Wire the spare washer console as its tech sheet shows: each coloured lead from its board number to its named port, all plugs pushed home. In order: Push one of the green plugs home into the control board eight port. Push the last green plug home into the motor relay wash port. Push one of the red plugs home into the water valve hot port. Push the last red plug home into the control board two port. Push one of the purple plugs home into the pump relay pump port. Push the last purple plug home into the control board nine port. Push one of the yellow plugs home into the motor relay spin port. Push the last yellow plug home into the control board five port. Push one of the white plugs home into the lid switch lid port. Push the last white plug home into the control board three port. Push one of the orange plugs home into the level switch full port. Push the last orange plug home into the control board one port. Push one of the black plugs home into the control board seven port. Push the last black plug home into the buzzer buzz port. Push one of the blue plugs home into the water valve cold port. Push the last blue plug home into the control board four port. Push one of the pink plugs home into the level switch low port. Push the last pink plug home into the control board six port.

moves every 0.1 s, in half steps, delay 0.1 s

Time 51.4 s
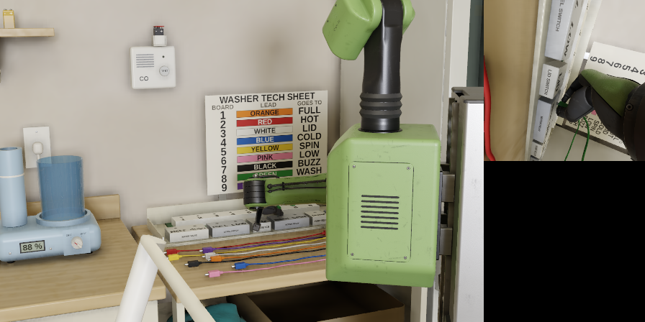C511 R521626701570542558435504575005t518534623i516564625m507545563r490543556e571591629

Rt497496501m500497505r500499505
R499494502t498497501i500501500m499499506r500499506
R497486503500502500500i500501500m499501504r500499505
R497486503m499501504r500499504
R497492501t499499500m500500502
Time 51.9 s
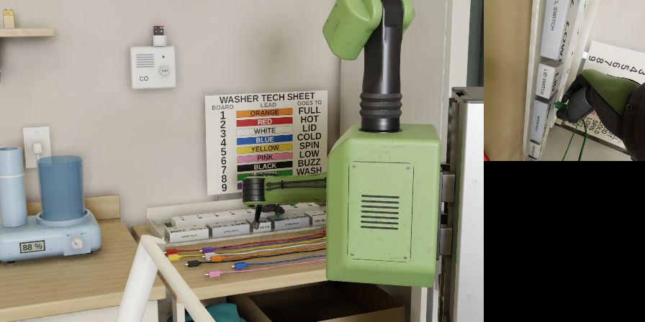C511 R521624702570542558435504576009t516530624i515565625m506544572r490541565e570591629

Rm500500502r500500501
Rm500500502r500500501
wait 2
Rt500505500i500496500
hold
Rt500505500i500496500
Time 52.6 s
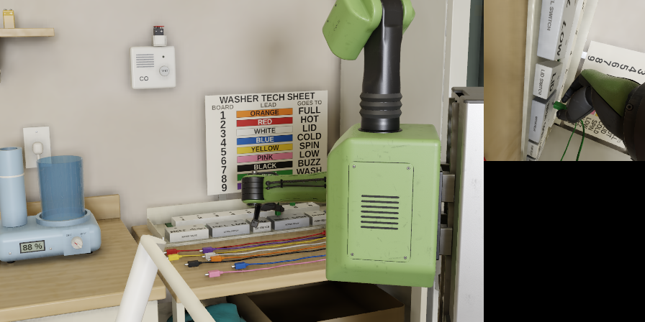C511 R521624702570542558435504576006t515532625i515562625m506543574r490540566e570591629

Rt500499500i500495500
hold
Ri500495500
Rt500502500i500499500
Rt501507498i501495498m500500499r500500499
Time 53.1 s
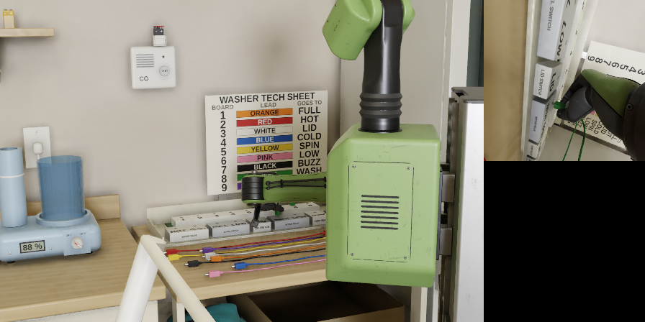C511 R521624702570542558435504576004t515531625i516558626m506543574r490540566e570591629

Rt501512497i501491497m500500497r500500497
Rt501512496i502489496
Rm500500497r500500497
Rt501511497i502489496m500500497r500500497
Rm500500497
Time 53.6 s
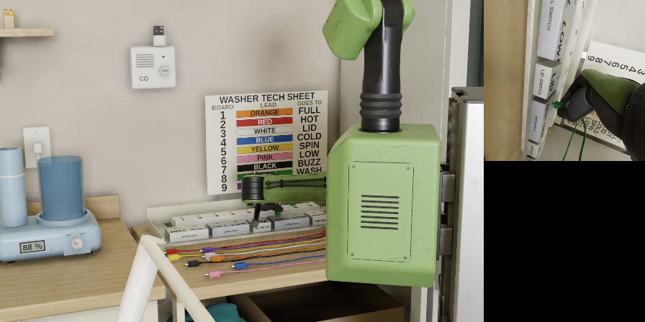C511 R521624702570542558435504576001t515534624i516557625m506544570r490541562e570591629

Rm500500497r500500497
hold
Rt501514496i502487495m500500497r500501497
R501504503493504495500t502524491i504477489m500500497
R500508504487508490500t504533484i507468482m500500497
R500510504488506493500m500501497r500501499
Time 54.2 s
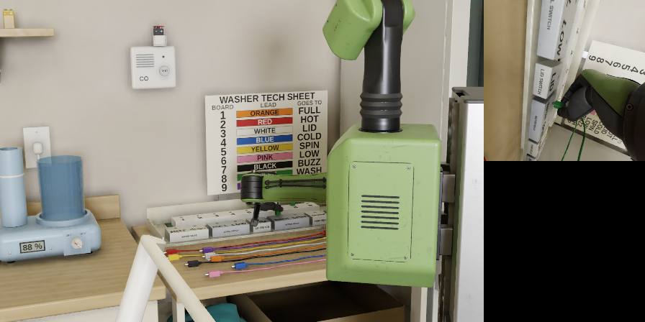C511 R521624702573542554437509577000t515535624i517557625m506544565r490541558e568593629

R501512503493504497500t504533485i506467482r500501499
R504512500t505532485i507468482
Rr500501499
hold
hold
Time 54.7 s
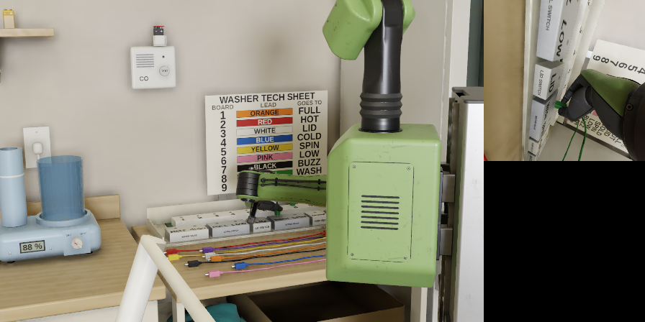C511 R520625702574543552439512578000t513536624i516557625m506545563r490543556e566595628

R504514500
R507518499
R509520499
R509520499
R505516498498500499500
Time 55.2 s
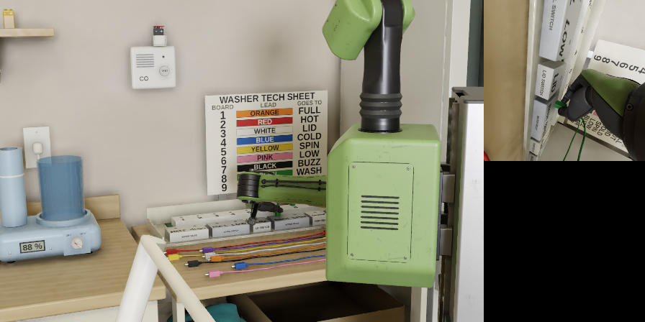C511 R521626702574543552438511578000t514536624i516557625m506545563r490543556e567595628

R502516494498498499500
hold
R506514500
R506514502496502499500
hold
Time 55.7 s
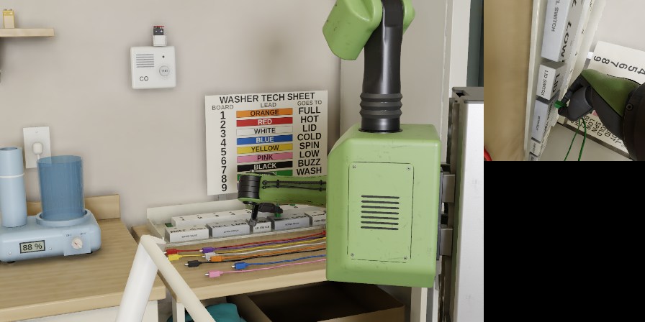C511 R521626702573542553438511578000t514536624i516558625m506545563r490543556e567595628

hold
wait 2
R504508501498500499500t503517494i503482493
R500504500t500501500i500499500
R499502502t500499500i500501500
R498498499t500498500i500503500
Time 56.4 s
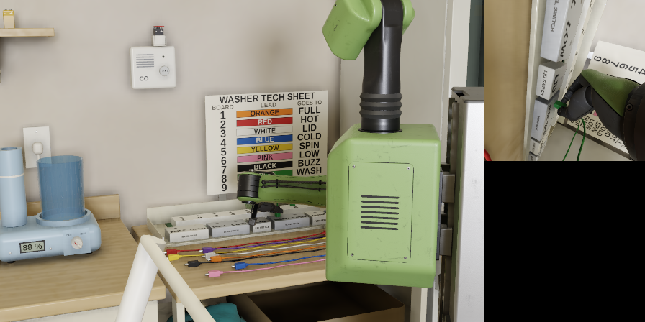C511 R521626702574543552438512578003t514534624i516559626m506545563r490543556e567595628

R490486494500498500500t500497499i500503499
R479476487502494501500t500494500i499506500m500500502r500499502
R471462480502492501500t500494500m500501504r500499505
R465454473502492501500t500496500m500500505r500499505
R458442466502488501500t500499500m500497506r500499506
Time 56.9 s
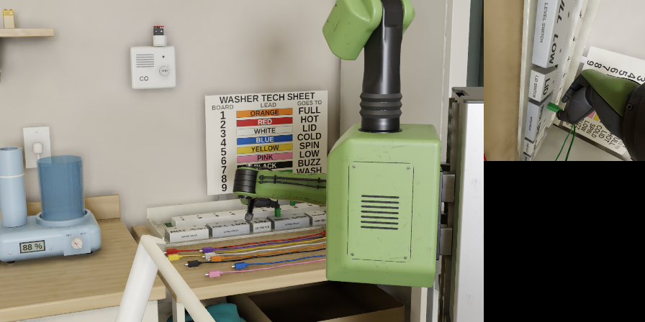C511 R515619698571542556435511575013t515527624i515566626m506545567r490542560e565594629

R455434463504486500500m500497505r500499505
R463440468504488500500m500500505r500499504
R473456476502492501500r500499502
R486478488m500500502
R495492496500498500500m500500502
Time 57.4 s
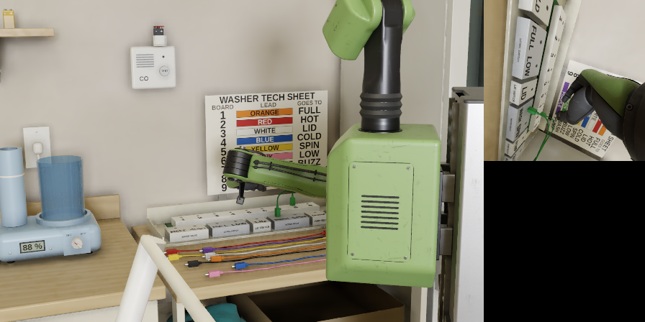C511 R506606692566541563428509569012t515527624i515566626m506544573r490540566e562593629

hold
hold
R501498498
R500488500e502486501
R500472500e502470501
